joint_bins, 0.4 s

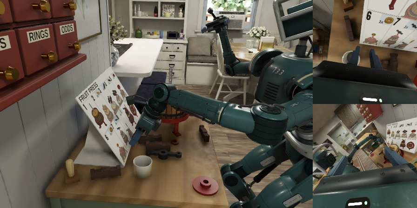R joints 39 64 26 104 -41 86 4, 325 -323 446, 30 95 -7, 86 -30 -41, 110. L joints 91 44 -88 79 -105 68 33, 646 274 112, 49 -3 -87, -6 -100 0, 29. Torso joints 268. Base. Camera 520 965 550, 7 -92 -40, -100 -8 2

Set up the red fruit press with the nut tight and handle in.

127 127 129 129 128 128 128 255 121 112 118 91 111 123 171 68 129 128 128 128
